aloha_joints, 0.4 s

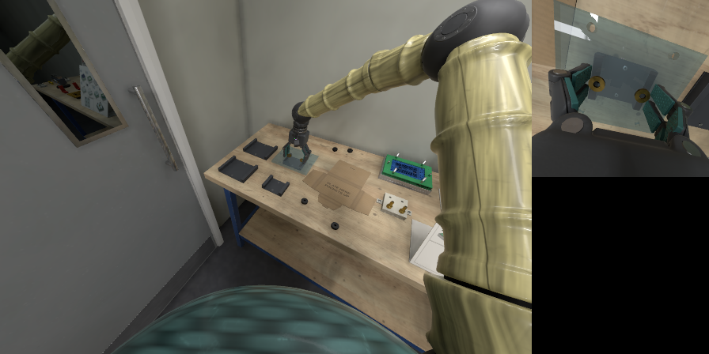R joints 124 13 28 84 -40 -52 64, 855 -122 43, 1 0 -100, 51 86 0, 93. Torso joints 594. Base. Camera 132 3 596, 72 3 -70, 4 -100 0
[2.159, 0.229, 0.495, 1.473, -0.701, -0.903, 1.122, 0.83, 0.594, 0.000, 0.000, 0.000]

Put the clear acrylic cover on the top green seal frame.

[2.174, 0.231, 0.496, 1.476, -0.695, -0.913, 1.119, 0.74, 0.594, 0.000, 0.000, 0.001]
